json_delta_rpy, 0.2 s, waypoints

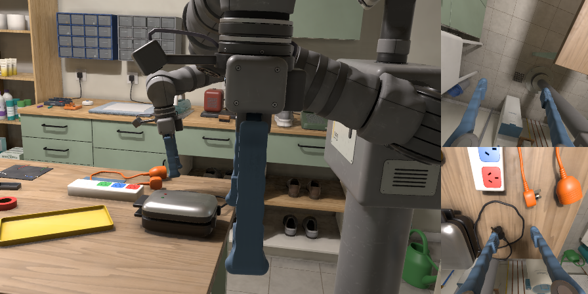R 516 -290 948, -19 3 -98, 4 -100 -4, 75. L 351 531 1166, 0 0 -100, 0 -100 0, 124. Camera 376 899 1341, 0 -97 -26, -100 -1 4

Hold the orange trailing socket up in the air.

{"right": {"position": {"x": 36.8, "y": -56.7, "z": 12.5}, "rotation": {"roll": 1.8, "pitch": 0.0, "yaw": 9.0}}, "left": {"position": {"x": -0.1, "y": 0.0, "z": 0.0}}}
